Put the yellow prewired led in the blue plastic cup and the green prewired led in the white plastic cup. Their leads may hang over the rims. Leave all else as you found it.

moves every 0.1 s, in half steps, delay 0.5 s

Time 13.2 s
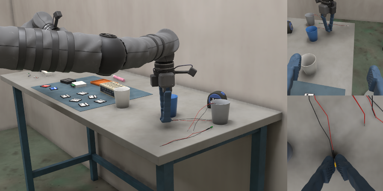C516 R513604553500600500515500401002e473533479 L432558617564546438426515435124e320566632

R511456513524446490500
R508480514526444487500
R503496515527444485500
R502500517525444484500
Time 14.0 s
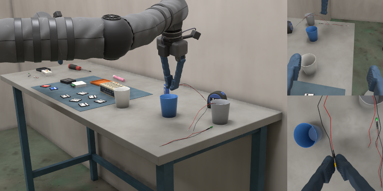C516 R519578556501597526569518430002e478526466 L432558617564546438426515435124e320566632

R501518519526450473500
R502516517525452475500
R501514514520462479500
R501510510516472484500
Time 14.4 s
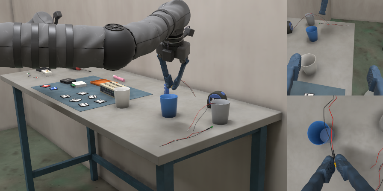C516 R519579560500591541591518462002e479531460 L432558617564546438426515435124e320566632

hold
R501502503
hold
hold
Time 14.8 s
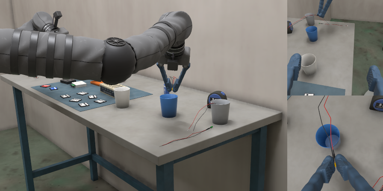C516 R519581563499584555600505494002e479538455 L432558617564546438426515435124e320566632

R500500500500500500500
hold
hold
hold
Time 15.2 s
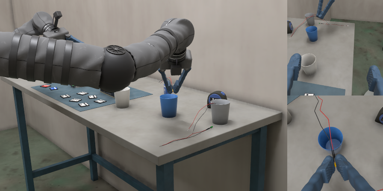C516 R519582564498581559600500503002e478539454 L432558617564546438426515435124e320566632

hold
hold
hold
hold
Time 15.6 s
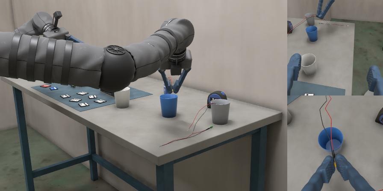C516 R519582564498581559600500503002e478539454 L432558617564546438426515435124e320566632

hold
hold
hold
hold
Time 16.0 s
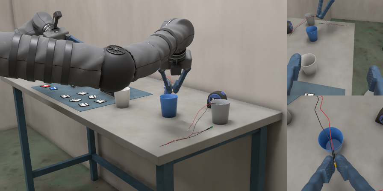C516 R519582564498581559600500503002e478539454 L432558617564546438426515435124e320566632

hold
hold
hold
hold
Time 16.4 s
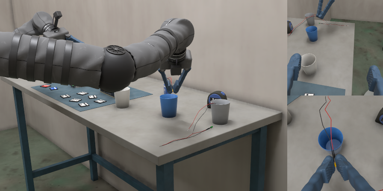C516 R519582564498581559600500503002e478539454 L432558617564546438426515435124e320566632

hold
hold
hold
hold
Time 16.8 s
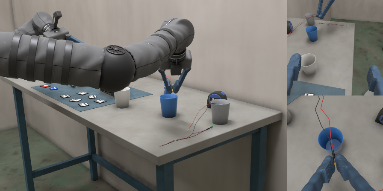C516 R519582564498581559600500503002e478539454 L432558617564546438426515435124e320566632

hold
hold
hold
hold
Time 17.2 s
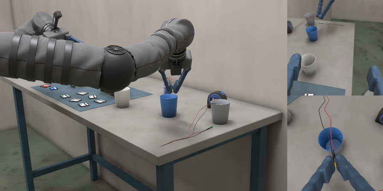C516 R519582564498581559600500503002e478539454 L432558617564546438426515435124e320566632

hold
hold
hold
hold
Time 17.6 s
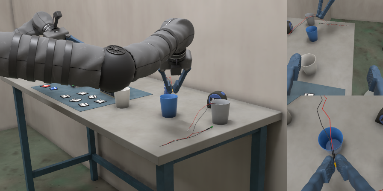C516 R519582564498581559600500503002e478539454 L432558617564546438426515435124e320566632

R500502500
R498512499
R496526498
R496544498
R496556498
R498558499
R500548500
R500538500
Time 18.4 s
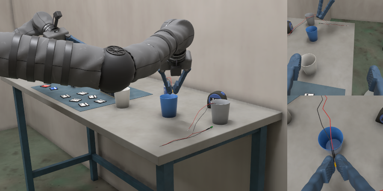C516 R519584564498581559600500503002e478540454 L432558617564546438426515435124e320566632

R500528500500500500520
R500518500
hold
hold
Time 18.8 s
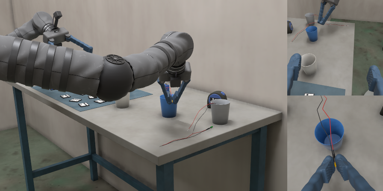C516 R519594564498581559600500503002e477545454 L432558617564546438426515435124e320566632

hold
hold
hold
hold
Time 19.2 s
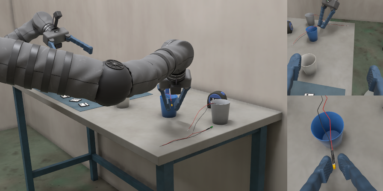C516 R519598564498581559600500503026e476547454 L432558617564546438426515435124e320566632

hold
hold
hold
hold
